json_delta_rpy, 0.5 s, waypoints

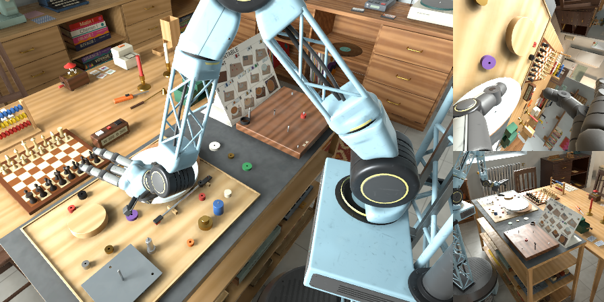R 739 82 987, 78 -20 -59, 61 12 78, 71, tips 0 -56 176, 30 125 157, 0 38 167, -30 124 157. Base. Camera 223 590 1709, 25 -70 -67, -95 -32 -1

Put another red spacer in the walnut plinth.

{"arm": {"position": {"x": 32.6, "y": 4.6, "z": 0.5}, "rotation": {"roll": 0.5, "pitch": 7.9, "yaw": 26.4}, "grip": 0.27, "thumb": {"thumb_x": 0.0, "thumb_y": 20.0, "thumb_z": -17.8}, "index": {"index_x": 0.0, "index_y": 0.3, "index_z": -0.3}, "middle": {"middle_x": 0.0, "middle_y": -12.2, "middle_z": -6.8}, "ring": {"ring_x": 0.0, "ring_y": -0.1, "ring_z": 0.1}}, "base": {"forward": -0.1, "left": 0.0, "turn_left": 0.0}}
